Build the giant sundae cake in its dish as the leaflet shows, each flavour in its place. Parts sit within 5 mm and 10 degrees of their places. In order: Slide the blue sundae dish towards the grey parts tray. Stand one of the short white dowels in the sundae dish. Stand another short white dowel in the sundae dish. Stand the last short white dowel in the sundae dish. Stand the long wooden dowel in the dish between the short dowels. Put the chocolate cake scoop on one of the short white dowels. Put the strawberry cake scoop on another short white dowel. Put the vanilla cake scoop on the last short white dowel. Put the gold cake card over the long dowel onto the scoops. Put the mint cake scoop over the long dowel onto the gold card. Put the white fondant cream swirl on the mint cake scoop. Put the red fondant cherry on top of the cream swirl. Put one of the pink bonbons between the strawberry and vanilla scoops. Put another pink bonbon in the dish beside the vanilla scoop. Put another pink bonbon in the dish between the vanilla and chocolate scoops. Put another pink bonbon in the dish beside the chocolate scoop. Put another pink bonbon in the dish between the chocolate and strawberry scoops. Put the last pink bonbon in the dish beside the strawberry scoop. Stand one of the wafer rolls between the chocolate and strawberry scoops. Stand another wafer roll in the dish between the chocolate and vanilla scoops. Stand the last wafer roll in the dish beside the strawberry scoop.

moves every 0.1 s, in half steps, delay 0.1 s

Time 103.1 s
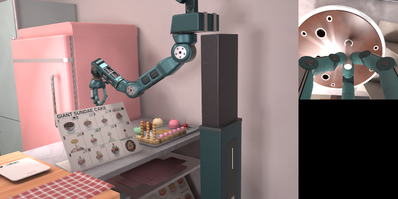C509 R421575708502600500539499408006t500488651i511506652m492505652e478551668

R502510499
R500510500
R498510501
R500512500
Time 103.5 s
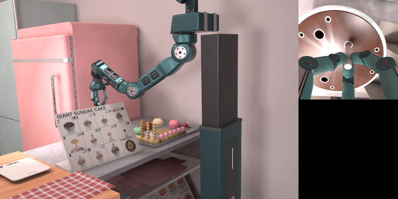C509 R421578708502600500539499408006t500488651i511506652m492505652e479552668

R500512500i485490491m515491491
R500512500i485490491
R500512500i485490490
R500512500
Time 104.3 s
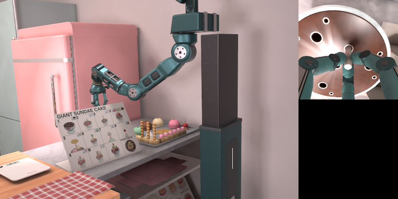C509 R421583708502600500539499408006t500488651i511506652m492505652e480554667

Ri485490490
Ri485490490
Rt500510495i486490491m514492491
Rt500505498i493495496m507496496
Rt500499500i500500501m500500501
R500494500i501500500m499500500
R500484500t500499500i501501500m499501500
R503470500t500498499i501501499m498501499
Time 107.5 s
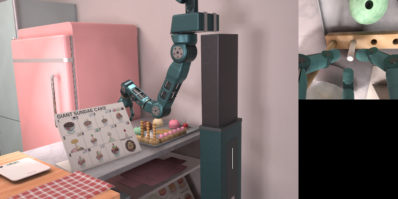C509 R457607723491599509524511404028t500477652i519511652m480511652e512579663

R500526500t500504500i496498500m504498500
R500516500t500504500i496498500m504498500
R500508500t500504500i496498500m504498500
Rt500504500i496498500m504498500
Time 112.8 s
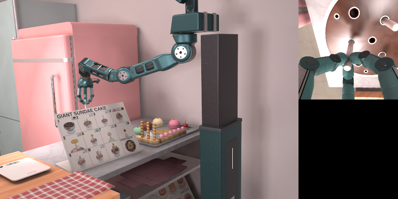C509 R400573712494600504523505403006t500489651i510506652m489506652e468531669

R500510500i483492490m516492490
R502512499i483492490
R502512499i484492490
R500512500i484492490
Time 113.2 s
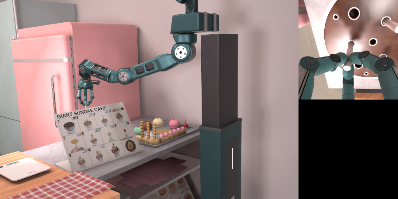C509 R400576712494600504523505403006t500489651i510506652m489506652e468532669

R500512500i483492490
R500512500i483492490
R500510500i483492490
R500510500i483492490m516492491
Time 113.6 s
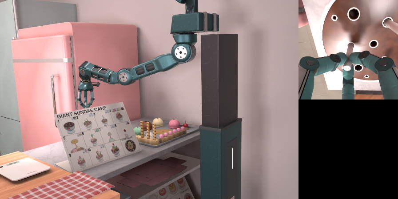C509 R400578712494600504523505403006t500489651i510506652m489506652e468533668

R500512500i483492490m516492491
R500512500i483492490m516492491
R500512500i483492490m516492490
R501512502i483492490m516492490
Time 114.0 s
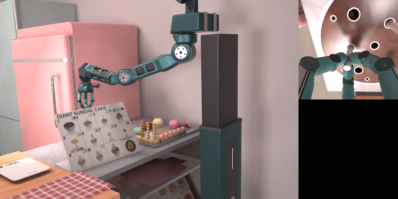C509 R400580712494600504523505403006t500489651i509505652m489506652e469534668

R501512502i483492490m516492490
R501510502i483492490m516492490
Ri483492490m516492490
R498504501i483492490
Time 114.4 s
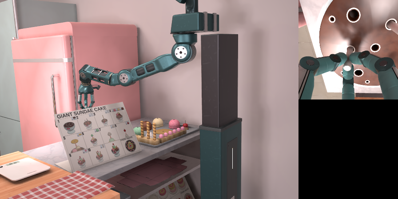C509 R400582712493600504523505403006t500489651i510505652m489506652e469534668

Ri483492490m516492491
R498500501i483492490m516492491
Ri483492490m516492491
Ri483492490m516492490
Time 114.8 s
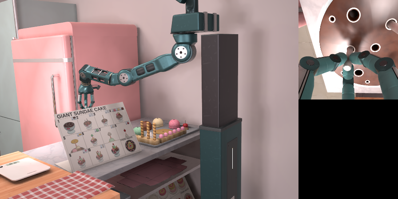C509 R400582712494600504523505403006t500489651i510505652m489506652e469534668

Ri483492490m516492490
R501502502i483492490m516492490
Ri483493490m516492490
Rt500509495i485493491m515493491
Rt500504498i493497496m507497496
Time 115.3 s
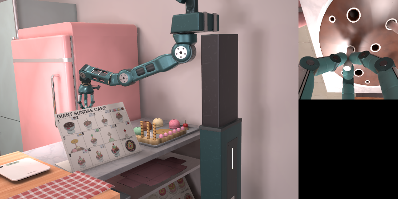C509 R400582712493600504523505403006t500489651i510506652m489506652e469534668

R500500503t500499500i500500501m500500501
R500490503t500499500i501500500m499500500
R501478502t500498500i501501500m499501500
R504466502t500498500i501501499m499501499
R508460501t500496500i503502499m497502499
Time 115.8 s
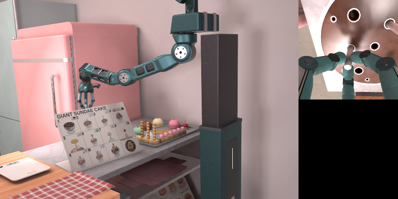C509 R400580712494600504523505403011t500487652i512507653m487508653e469534668

R528462506499500498500t500490501i509505500m491505500
R553470512498498497500t500489501i511506500m490506500
R577482524496498495500m493504500
R593490532496500495500t500496500m497502500
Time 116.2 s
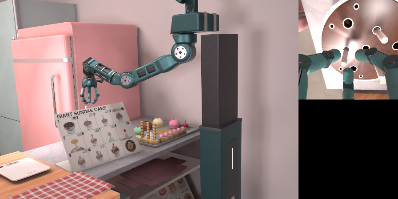C509 R408572714494600503524504403031t500476653i520512652m479512652e471538670

R601500538496500495500
R603506541498500494500
R599510542498500494500
R592510540498500494500
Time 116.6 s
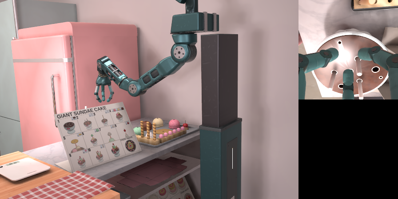C509 R429572722497600501524502403036t500474652i523513652m477513652e481550675

R578510535
R563508529
R546506523499500498500
R531504517
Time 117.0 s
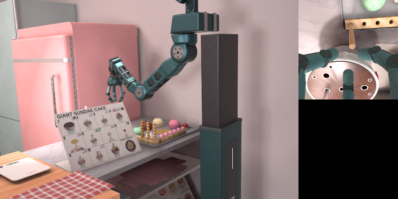C509 R445574730499600500524501403036t500474652i523513652m477513652e490557679

R515504509
R505502504
hold
hold
R499520498t500504500i497498500m502499500
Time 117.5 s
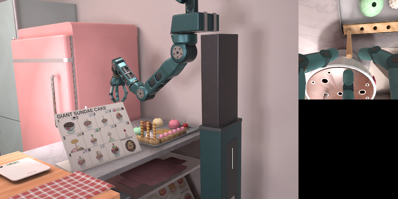C509 R448575731500600500524500403036t500474652i523513652m477513652e492558681

R498542497t500505500m503498500
R500558497t500505500i496498500
R500558500t500505500i496498500m503498500
R500550500t500505500i496498500m503498500
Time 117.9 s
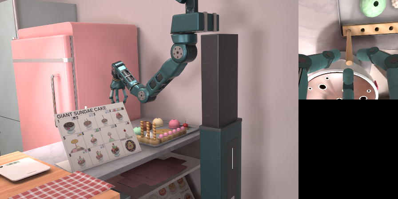C509 R448582731500600500524500403029t500478652i520512652m479512652e494561679

R500538500t500505500i496498500m503498500
R500522500500500500500t500505500i496498500m504498500
Rt500505500i496498500m504498500
R500502500t500505500i496498500m504498500
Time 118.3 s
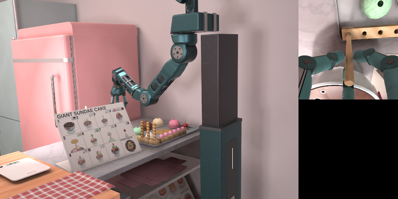C509 R448590731500600500524500403019t500485652i516509652m483510652e497564677

Rt500505500i496498500m504498500
Rt500505500i496498500m504498500
Rt500505500i496498500m504498500
Rt500503498i496498498m504498498
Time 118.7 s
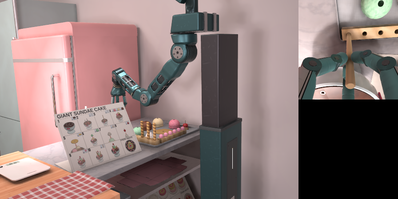C509 R448591731500600500524500403009t500490653i512507653m487508653e497564677

Rt500508495i489493493m511494493
Rt500513491i482490487m518490488
Rt500514491i482490487m518490488
R500498500t500513492i482490488
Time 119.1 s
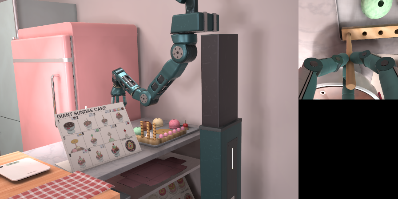C509 R448591731500600500524500403006t500492652i510506652m488507652e497564677

R500486500t500512493
R500470500m518490489
R500454500
R500442500
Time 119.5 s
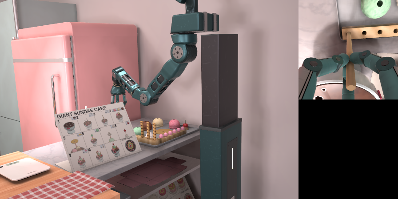C509 R448588731500600500524500403005t500493651i510506651m488507652e496563677

R498428497500500497500
R494416495
R485406491502500496500
R476398486502500493500
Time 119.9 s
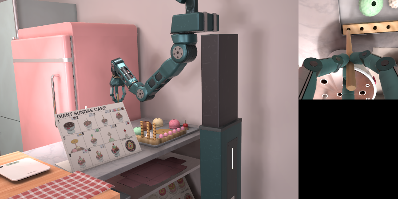C509 R447573730501600500524500403005t500493651i510506651m488507652e491557680

R464400477503500490500
R452406471505500491500
R438422469508500491500
R427440468507500492500
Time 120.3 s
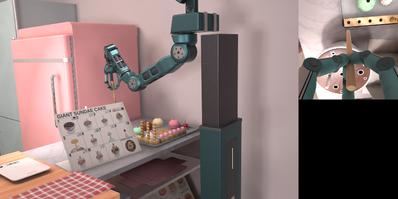C509 R440552726506600503524501403005t500493651i510506651m488507652e480542681

R416468467503500500500
R410490466502500509500
R415508459498500514500
R426516451495500516500i482491489m519490488
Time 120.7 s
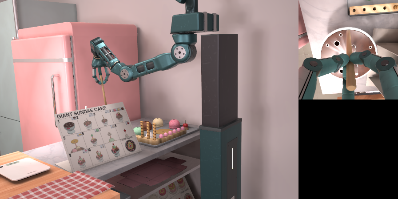C509 R423544719507600506524504403005t500493651i510506651m488507652e470528675

R444516447494500512500
R464512450494500505500i482491489m518490489
R481506462494500499500i482491489
R490504475t500511494i482491489m519490488
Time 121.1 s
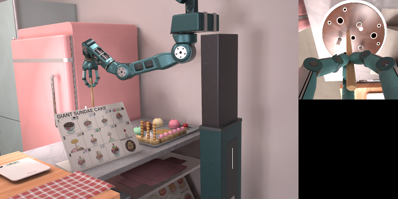C509 R411547709500600502524502403005t500493651i510506651m488507652e466526669

R496502488497500500500i482491489m519490488
Ri482491489m519490488
Ri482491489m519490488
Ri482491489m519490488
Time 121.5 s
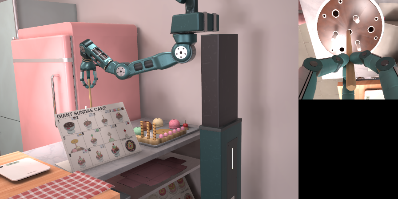C509 R409548705501600500524500403005t500492651i510506652m488507652e465525668

Ri482491489m519490488
R503504500497500502500i482492489m519490488
R506506501492500503500i482492489m519490488
Ri482492489m519490488
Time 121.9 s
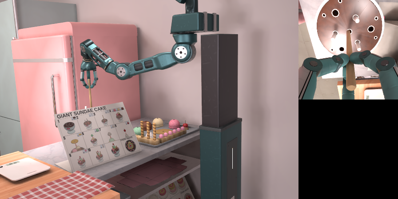C509 R409548705500600498524499403005t500492651i510506651m488507652e466525668

R502502503i482492489m519490488
R500506500i482492489m519490488
R500510500i482492489m519490488
R500512500i482492489m519490488
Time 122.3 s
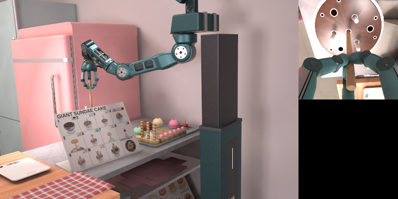C509 R410549705499600497524497403005t500492651i510506651m488507652e466526669

R500512500i482492489m519490488
R500512500i482492489m519490488
R500510500i482492489m519491488
R500510500i481492489m519491488
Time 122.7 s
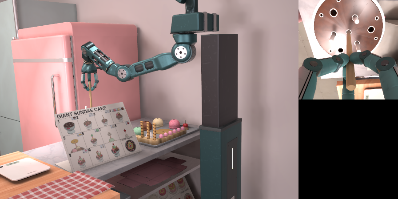C509 R410552705499600497524497403005t500492651i510506651m488507652e467528669

R500512500i481492489m519491488
R500512500i481492489m519491488
R500512500i481492489m519491488
R500512500i481492489m519491488
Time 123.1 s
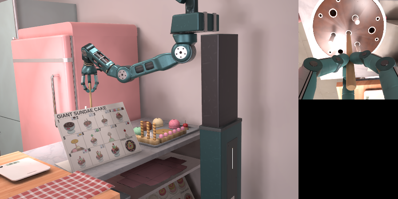C509 R410554705499600497524497403005t500492651i510506652m488507652e467530669

R500512500i481492489m519491488
R500510500i481492489m519491488
R500510500i481492489m519491488
R500512500i481492489m519491488
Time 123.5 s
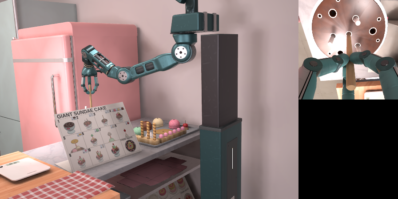C509 R410557705499600497524497403005t500492651i510506652m488507652e468531668

R502512499i481492489m519491488
R502512499i481492489m519491488
R500512500i481492489m520491488
R500512500i481492488m520491487
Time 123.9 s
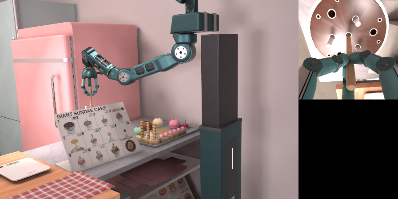C509 R410559705499600497524497403005t500492651i510506652m488507652e468533668

R501510502i481492488m520491487
R501510502i481492488m520491487
R500508500i481492488m519491488
Ri481492488m519491488
